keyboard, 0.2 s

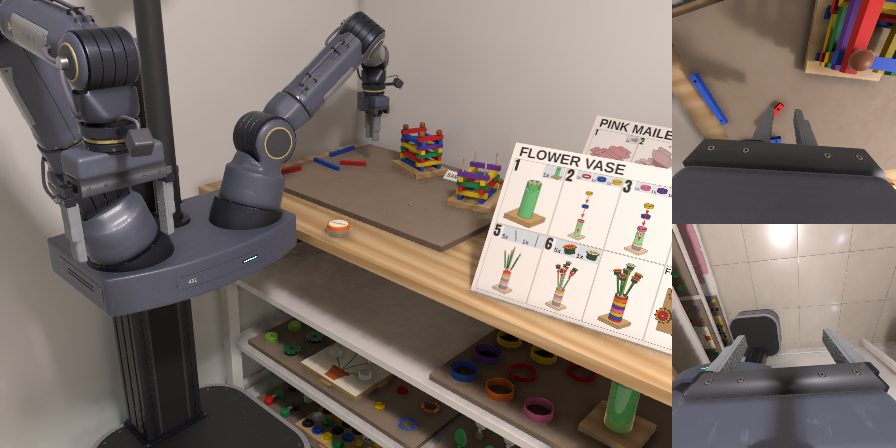R -269 337 746, 0 100 0, -71 0 -70, 110. L 109 498 1837, 0 100 -1, 43 -1 -90, 28. Base. Camera 1426, 0 39 92, 100 0 0

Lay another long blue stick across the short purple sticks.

L> a26 f12 w38 q7
